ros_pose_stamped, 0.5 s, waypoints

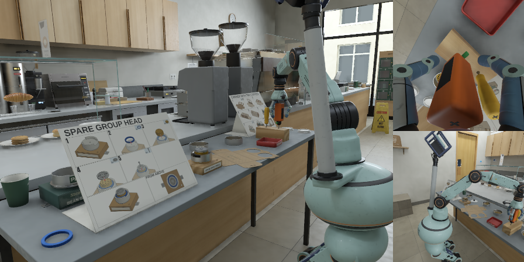R 469 -377 154, -1 1 -100, 94 33 0, 74, tips 0 -45 147, 39 23 147, -39 23 147. Base. Camera -510 1101 400, 75 -63 -19, -65 -76 -3
pose: {position: {x: 0.4691, y: -0.3774, z: 0.1540}, orientation: {x: -0.578, y: -0.816, z: -0.001, w: 0.004}}
gripper: {position: 0.0743}
thumb: {thumb_x: 0.0000, thumb_y: -0.0449, thumb_z: 0.1466}
index: {index_x: 0.0394, index_y: 0.0226, index_z: 0.1468}
middle: {middle_x: -0.0390, middle_y: 0.0228, middle_z: 0.1468}
base: {forward: 0.0000, left: 0.0000, turn_left: 0.000}

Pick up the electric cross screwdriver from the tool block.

pose: {position: {x: 0.4676, y: -0.3799, z: 0.1381}, orientation: {x: -0.594, y: -0.805, z: -0.001, w: 0.004}}
gripper: {position: 0.0561}
thumb: {thumb_x: 0.0000, thumb_y: -0.0349, thumb_z: 0.1461}
index: {index_x: 0.0294, index_y: 0.0171, index_z: 0.1459}
middle: {middle_x: -0.0292, middle_y: 0.0167, middle_z: 0.1459}
base: {forward: 0.0000, left: 0.0001, turn_left: 0.000}
